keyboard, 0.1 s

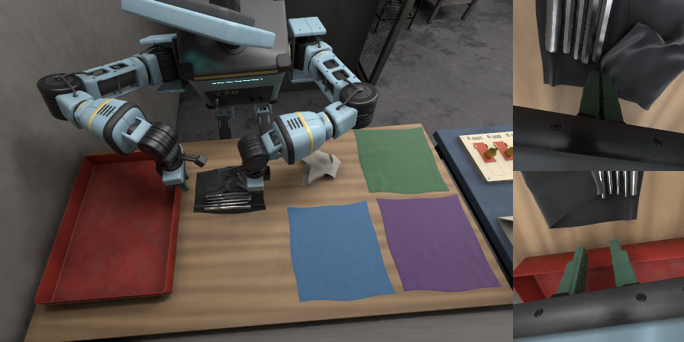R -246 655 349, 0 100 1, 15 1 -99, 28. L -29 723 358, 0 100 -1, -4 1 100, 2. Base. Camera 1597, -3 86 51, 100 4 0

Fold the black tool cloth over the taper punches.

R> d7 f7 s2 e1 L> d3 r9 w6 z2
